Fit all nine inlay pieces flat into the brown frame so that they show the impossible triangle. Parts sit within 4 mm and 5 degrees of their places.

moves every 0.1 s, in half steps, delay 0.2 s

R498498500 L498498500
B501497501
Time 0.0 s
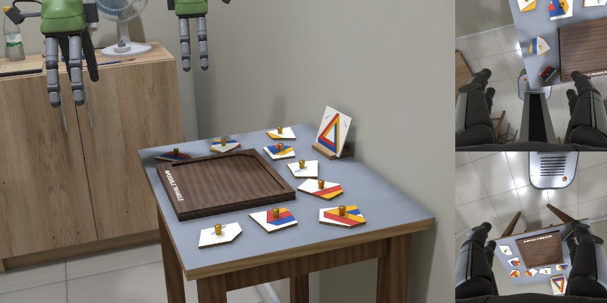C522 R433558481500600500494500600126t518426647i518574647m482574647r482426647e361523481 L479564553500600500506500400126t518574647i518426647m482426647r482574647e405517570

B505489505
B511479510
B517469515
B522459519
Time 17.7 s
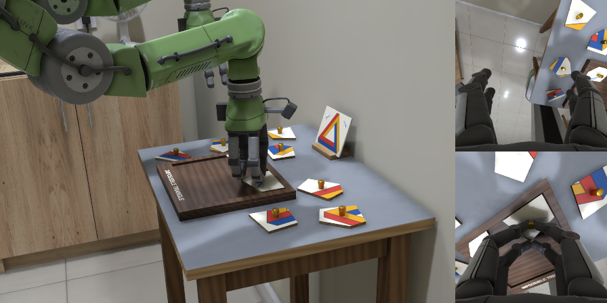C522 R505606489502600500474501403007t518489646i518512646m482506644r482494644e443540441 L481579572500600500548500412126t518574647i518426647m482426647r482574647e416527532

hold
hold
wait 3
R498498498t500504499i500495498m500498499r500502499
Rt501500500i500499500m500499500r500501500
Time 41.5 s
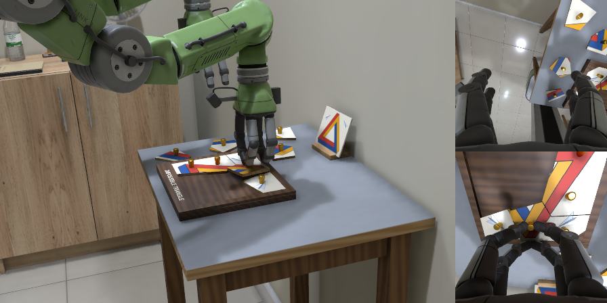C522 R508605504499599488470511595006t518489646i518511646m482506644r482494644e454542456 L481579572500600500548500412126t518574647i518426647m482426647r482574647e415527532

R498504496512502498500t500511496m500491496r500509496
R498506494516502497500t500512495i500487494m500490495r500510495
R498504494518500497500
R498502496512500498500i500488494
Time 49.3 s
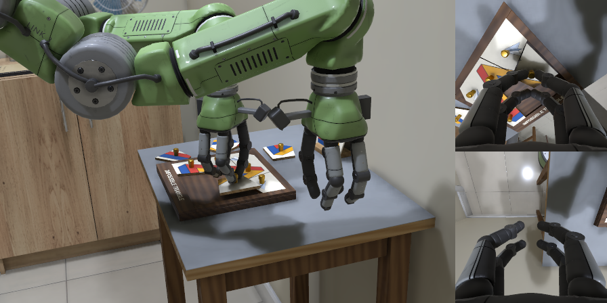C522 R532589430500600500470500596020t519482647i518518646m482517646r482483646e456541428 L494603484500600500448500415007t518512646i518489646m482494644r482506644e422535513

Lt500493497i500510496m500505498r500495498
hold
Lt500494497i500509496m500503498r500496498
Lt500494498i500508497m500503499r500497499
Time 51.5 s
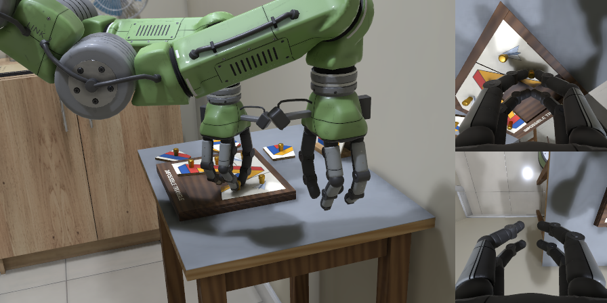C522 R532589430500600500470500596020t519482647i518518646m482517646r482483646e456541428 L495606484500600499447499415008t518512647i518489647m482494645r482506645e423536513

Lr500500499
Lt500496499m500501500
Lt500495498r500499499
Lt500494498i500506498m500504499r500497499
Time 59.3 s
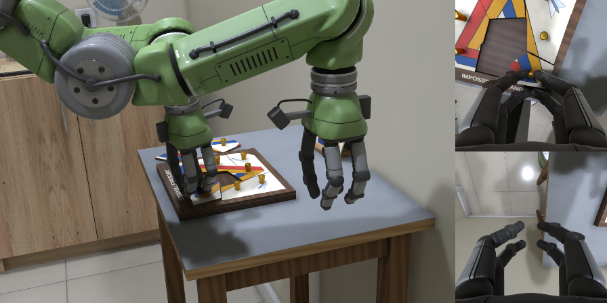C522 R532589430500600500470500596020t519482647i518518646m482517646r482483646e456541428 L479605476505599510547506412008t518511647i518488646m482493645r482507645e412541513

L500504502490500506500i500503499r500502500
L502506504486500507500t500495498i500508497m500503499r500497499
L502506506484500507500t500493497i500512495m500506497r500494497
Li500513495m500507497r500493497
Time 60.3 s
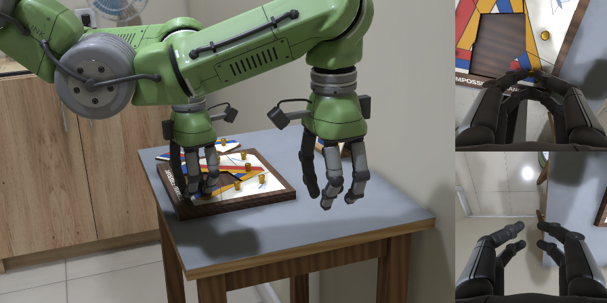C522 R532589430500600500470500596020t519482647i518518646m482517646r482483646e456541428 L480606477499600499547499412009t518511646i518487647m482493644r482506644e412542514

Lt500501500i500499500m500499500r500501500
Lt500502500i500499500m500498500r500502500
L498498502t500502500i500498499m500498500r500503500
Lt500503500i500498500m500497500r500503500
Lt500504500i500496500m500494501r500507501
Lt500504500i500497500m500493501r500507501
Lm500494502r500506502
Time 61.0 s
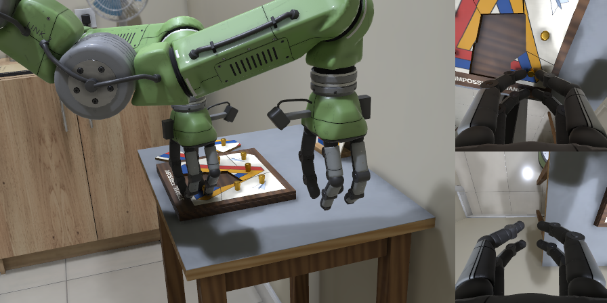C522 R532589430500600500470500596020t519482647i518518646m482517646r482483646e456541428 L480606477500600499547499412014t518514647i518484647m482490644r482510645e412542514

L498492500m500496501r500504501
L498480502
L501470514500488500500
L505466530500470500500m500499500
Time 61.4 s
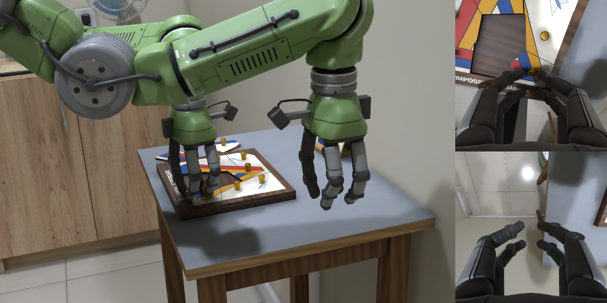C522 R532589430500600500470500596020t519482647i518518646m482517646r482483646e456541428 L480605477500600499547499412020t518518647i518482647m482483646r482517646e412541514

L510476558500444502500
L517488583500418502500
L522496601502404500500
L526498609502398500500
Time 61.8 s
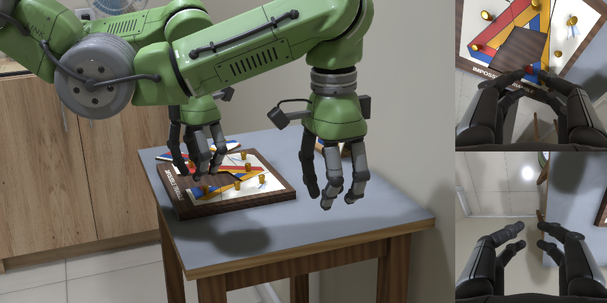C522 R532589430500600500470500596020t519482647i518518646m482517646r482483646e456541428 L482600486499600498572499430020t518518647i518482647m482482646r482518646e411541516

L528498613502394500500
L527500617504394500500
L527500619504394500500
L527500623502394500500
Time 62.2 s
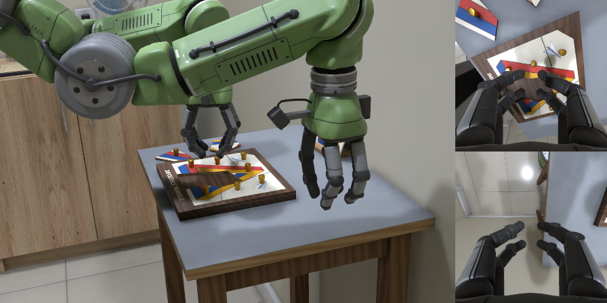C522 R532589430500600500470500596020t519482647i518518646m482517646r482483646e456541428 L488599509500600498600500500020t518518647i518482647m482482646r482518646e411542520

L523502615502404500500
L520504605502414500500
L513510579504436500500
L508514552504458500500
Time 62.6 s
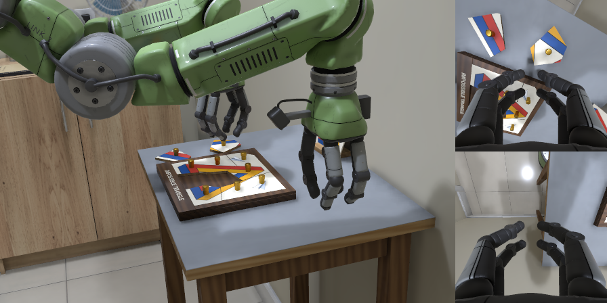C522 R532589430500600500470500596020t519482647i518518646m482517646r482483646e456541428 L493600534500600499574501568020t518518647i518482647m482482646r482518646e416543524

L501514524502480500500
L500510508
hold
hold
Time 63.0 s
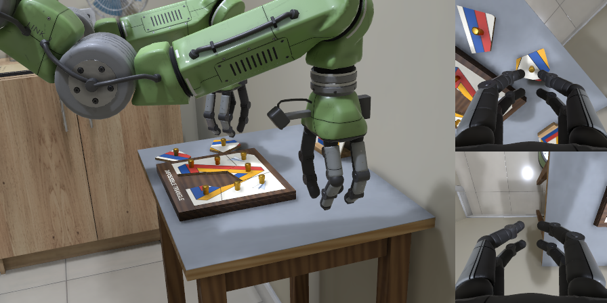C522 R532589431500600500470500596020t519482647i518518646m482517646r482483646e456541428 L495603544499600500553501585020t518518647i518482647m482482646r482518646e420544527

hold
hold
hold
L498510500
L498522500
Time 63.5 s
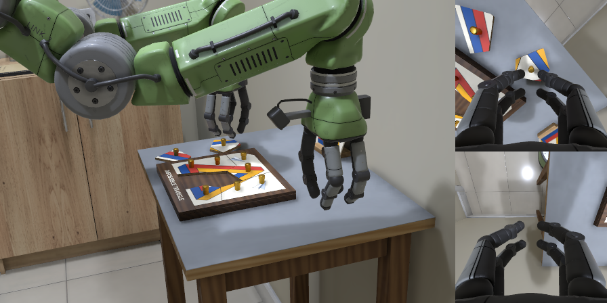C522 R532589431500600500470500596020t519482647i518518646m482517646r482483646e456541428 L495603544500600500553500585020t518518647i518482647m482482646r482518646e420544527

L498526500500498500500
L500522500t500497500i500503500m500502500r500498500
L498518498t500495500i500505500m500504500r500496500
L498510500t500495500i500505500r500496500
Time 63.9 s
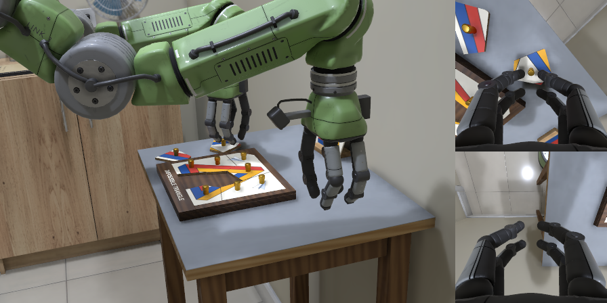C522 R532589431500600500470500596020t519482647i518518646m482517646r482483646e456541428 L495607544499600500552500585020t518518647i518482647m482482646r482518646e420545527

Lt500496500i500505500m500504500r500496500
Lt500497499i500504499m500504499r500496499
Lt500488494i500518491m500517492r500483492
Lt500479489i500530483m500528485r500472484
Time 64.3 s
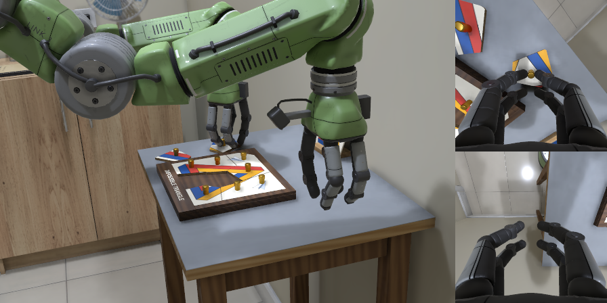C522 R532589431500600500470500596020t519482647i518518646m482517646r482483646e456541428 L495610544500600500552500585010t518512647i518487647m482487646r482513646e420545527

L498496500t500481490i500528484m500522487r500477487
L498482498500502498500i500527486m500519490r500481490
L498464496500506500500t500482491i500526486m500518490r500482490
L497448484500518502500t500483492i500525487m500517491r500482491
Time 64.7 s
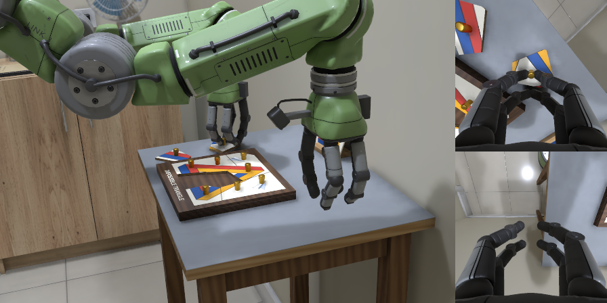C522 R532589431500600500470500596020t519482647i518518646m482517646r482483646e456541428 L495609544500600500553500585006t518511646i518489645m482495643r482505643e420545527

L493444468500536502500r500483491
L490462448500562502500i500524488m500516492
L487482431500584504500t500484492i500523488r500484491
L485494423500596506500t500485493i500522490m500515493r500485493
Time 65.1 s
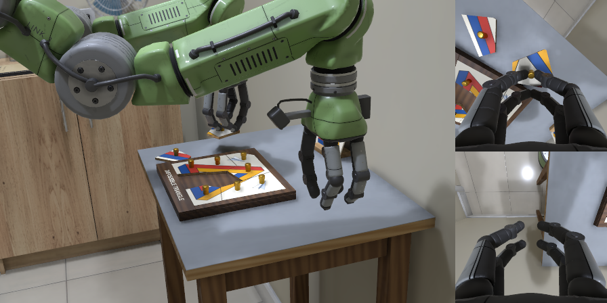C522 R532589431500600500470500596020t519482647i518518646m482517646r482483646e456541428 L495599539500600500569500573006t518511646i518489646m482495643r482505643e419543526

L483498421498602506500i500521490m500514493r500486493
L481500423496604508500t500486493m500513493r500487493
L481500427496604508500t500487494i500520491m500512494r500487494
L483498429494604506500i500519491r500488494
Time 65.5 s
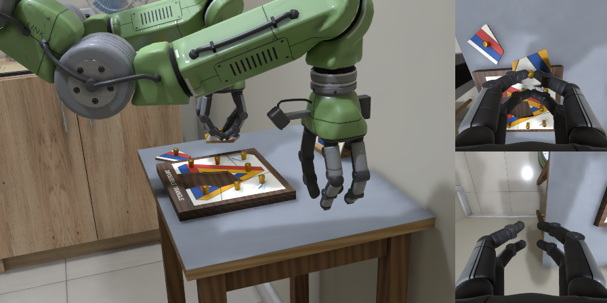C522 R532589430500600500470500596020t519482647i518518646m482517646r482483646e456541428 L491598522496600502599504509006t518511646i518489646m482494643r482505643e417541522

L481498431492604508500m500511494r500489494
L483496435492602508500t500488495m500511495
L486498439492600508500i500518492r500489495
L490500448492590506500
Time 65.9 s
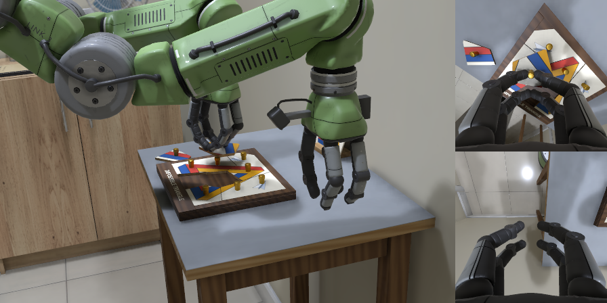C522 R532589430500600500470500596020t519482647i518518646m482517646r482483646e456541428 L488598509492600503583508445006t518511646i518489646m482494643r482505643e417539519

L492504458492576506500i500517492m500510495r500490495
L493514470492554504500t500489495i500516493m500509496r500491496
L497518482494536502500t500490495i500515493m500508496r500492496
L498516492496518502500t500490496i500515494m500507497
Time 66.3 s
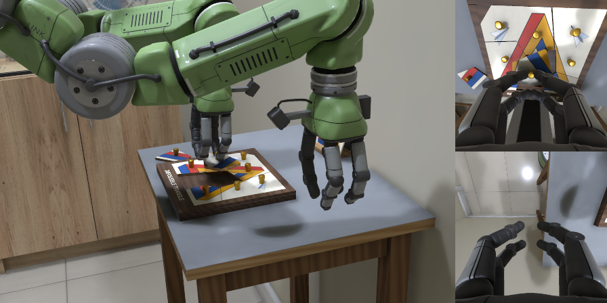C522 R532589430500600500470500596020t519482647i518518646m482517646r482483646e456541428 L486598496489599504525506403007t518511646i518489646m482494643r482506644e418536516

L498510498i500514494r500493497
hold
L498500500500500498500
Lt500491496i500513494m500506497r500494497
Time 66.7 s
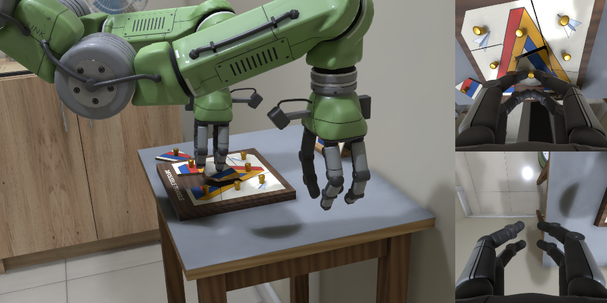C522 R532589430500600500470500596020t519482647i518518646m482517646r482483646e456541428 L486602494488599503514505401007t518511646i518488646m482494644r482506644e419536515

Li500512495
L498498502t500492496m500505498r500495498
hold
hold
Lt500491496i500513495m500506497r500493497
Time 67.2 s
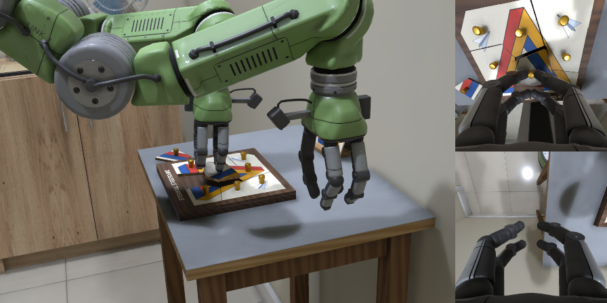C522 R532589430500600500470500596020t519482647i518518646m482517646r482483646e456541428 L486602494489599503513505401007t518511646i518488646m482494644r482506644e419537516

L498500500t500489496i500515494m500509496r500491496
L498508500t500489495i500516493
L498516500498500502500t500488495r500491496
L502512500t500490496i500515494m500508497r500492497
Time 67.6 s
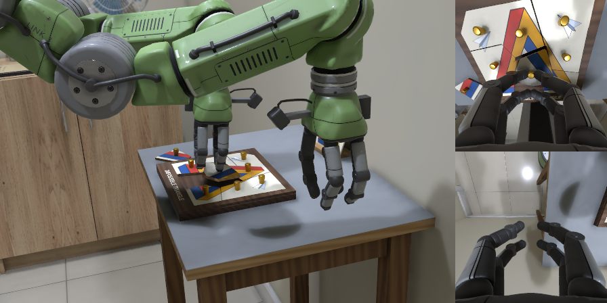C522 R532589430500600500470500596020t519482647i518518646m482517646r482483646e456541428 L486602494489599503514505401007t518511646i518488646m482494644r482506644e419537516

L508504500
L506500500t500491496i500513494m500506497r500494497
L502500500500500498500t500492497i500512496m500504498r500495498
L498504500498500494500t500493497i500510496m500503498r500497498
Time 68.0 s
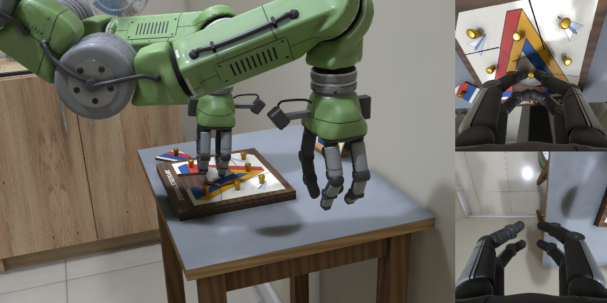C522 R532589430500600500470500596020t519482647i518518646m482517646r482483646e456541428 L487604494487599502513504401007t518511646i518488646m482494644r482506644e421537515

L496508500496500488500t500494498i500509497m500502499r500498499
L494510502497500484500t500495498m500502499r500499499
L494508502495500484500i500509497m500501500
L496506500496500488500t500496498
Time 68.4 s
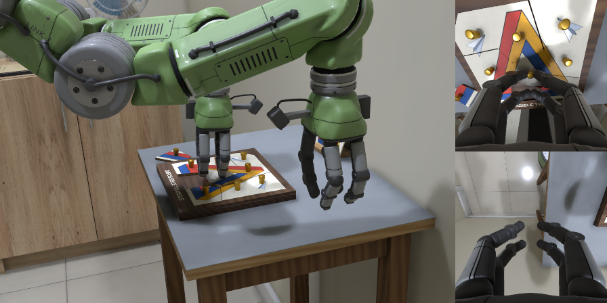C522 R532589430500600500470500596020t519482647i518518646m482517646r482483646e456541428 L487606494493600501514502401008t518511646i518487647m482493644r482506644e418538516

hold
Lr500499500
Lt500494498i500510496m500503499r500497499
Li500511495m500504498r500496498
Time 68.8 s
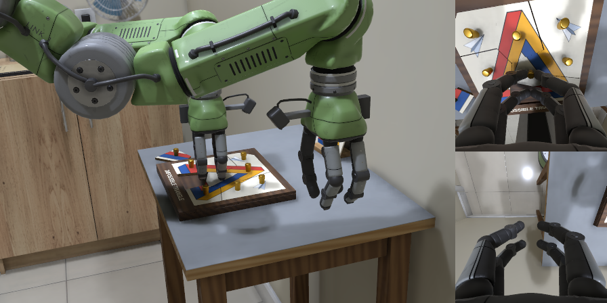C522 R532589431500600500470500596020t519482647i518518646m482517646r482483646e456541428 L486607494500600499514499401008t518511646i518487647m482493644r482507644e413540518

hold
Li500510496m500503499r500497499
Lm500502499
Lt500496498i500507497r500498499
L498498500t500499499i500502499m500501499r500499499
Lt500501500i500499500m500499500r500501500
Lt500501500i500499500
Lt500502500i500499500m500498500r500502500
Lt500503500i500498500m500497500r500503500
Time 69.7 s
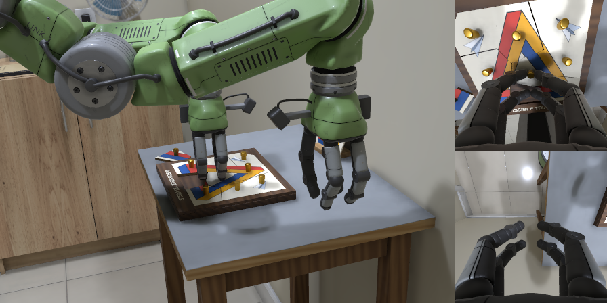C522 R532589430500600500470500596020t519482647i518518646m482517646r482483646e456541428 L486606494500600499514499401010t518512646i518486647m482492644r482507644e413540518

Lt500505500i500496500m500495501r500505501
L498498502m500493502r500507502
Li500498500m500494502r500507502
L498490502m500495501
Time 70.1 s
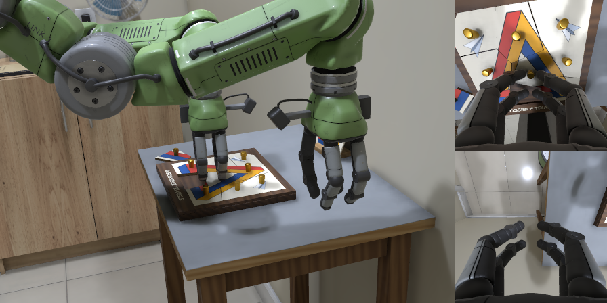C522 R532589430500600500470500596020t519482647i518518646m482517646r482483646e456541428 L486606494500600499514499401017t518516646i518483647m482489645r482511645e413540518

L496480504m500497501r500503501
L481472525500490500500
L462468553500476500500
L445474582502464500500r500501500
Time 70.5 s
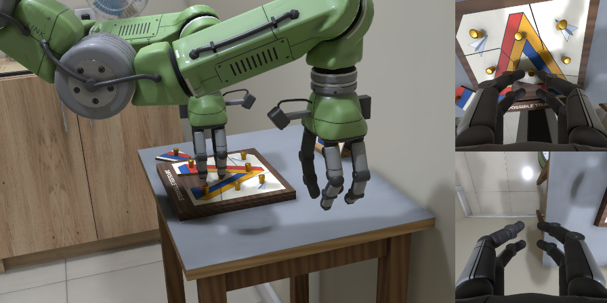C522 R532589430500600500470500596020t519482647i518518646m482517646r482483646e456541428 L486604495500600499515499401020t518517646i518482647m482483646r482517646e412540518

L432486603502458500500
L426498611502454502500
L427506611502452502500
L440512592502458502500
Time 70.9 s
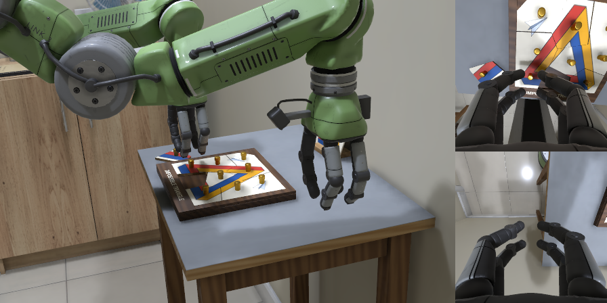C522 R532589430500600500470500596020t519482647i518518646m482517646r482483646e456541428 L474599513501600499541499409020t518517646i518482647m482482647r482518647e399539522

L455518568502470500500
L474516541502482500500
L489512518
hold
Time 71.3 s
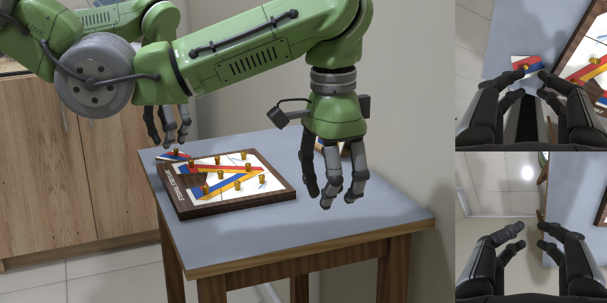C522 R532589431500600500470500596020t519482647i518518646m482517646r482483646e456541428 L463602531500600499563499423020t518517646i518482647m482482647r482518646e387539521

hold
hold
hold
hold
L498510500
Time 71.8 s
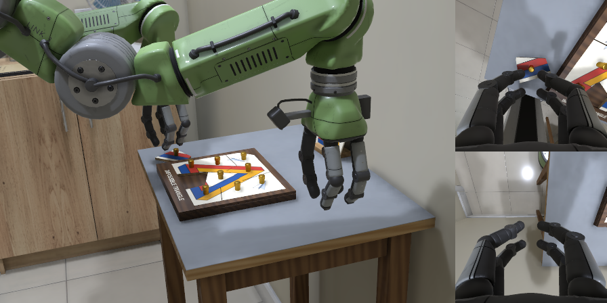C522 R532589431500600500470500596020t519482647i518518646m482517646r482483646e456541428 L462603532500600500565500424020t518517646i518482647m482482647r482518647e386539520

L498522500
L500526500
L500524500t500498500i500503500m500503500r500497500
L498518500t500496500i500505500m500505500r500495500
